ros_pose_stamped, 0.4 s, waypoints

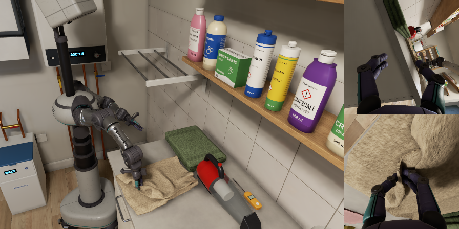R 169 -614 22, 11 -11 -99, 49 87 -4, 2, tips 0 -9 97, 8 5 98, -8 5 98. L 321 -176 23, 38 -92 -8, -43 -25 87, 45, tips 0 29 96, 8 -28 97, -8 -28 97. Camera -66 -1328 843, 40 76 -51, 90 -43 6
right_pose: {position: {x: 0.1690, y: -0.6136, z: 0.0220}, orientation: {x: 0.254, y: 0.964, z: -0.038, w: 0.066}}
right_gripper: {position: 0.0023}
right_thumb: {thumb_x: 0.0000, thumb_y: -0.0087, thumb_z: 0.0975}
right_index: {index_x: 0.0076, index_y: 0.0052, index_z: 0.0983}
right_middle: {middle_x: -0.0076, middle_y: 0.0046, middle_z: 0.0981}
left_pose: {position: {x: 0.3210, y: -0.1764, z: 0.0230}, orientation: {x: 0.733, y: -0.048, z: 0.298, w: 0.610}}
left_gripper: {position: 0.0453}
left_thumb: {thumb_x: 0.0000, thumb_y: 0.0289, thumb_z: 0.0961}
left_index: {index_x: 0.0076, index_y: -0.0277, index_z: 0.0967}
left_middle: {middle_x: -0.0076, middle_y: -0.0277, middle_z: 0.0970}

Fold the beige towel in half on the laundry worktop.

right_pose: {position: {x: 0.1678, y: -0.6160, z: 0.0305}, orientation: {x: 0.254, y: 0.964, z: -0.038, w: 0.066}}
right_gripper: {position: 0.0000}
right_thumb: {thumb_x: 0.0000, thumb_y: 0.0162, thumb_z: 0.0817}
right_index: {index_x: 0.0076, index_y: -0.0146, index_z: 0.0864}
right_middle: {middle_x: -0.0076, middle_y: -0.0145, middle_z: 0.0862}
left_pose: {position: {x: 0.3211, y: -0.1764, z: 0.0230}, orientation: {x: 0.732, y: -0.048, z: 0.299, w: 0.610}}
left_gripper: {position: 0.0456}
left_thumb: {thumb_x: 0.0000, thumb_y: 0.0288, thumb_z: 0.0962}
left_index: {index_x: 0.0076, index_y: -0.0276, index_z: 0.0967}
left_middle: {middle_x: -0.0076, middle_y: -0.0276, middle_z: 0.0970}
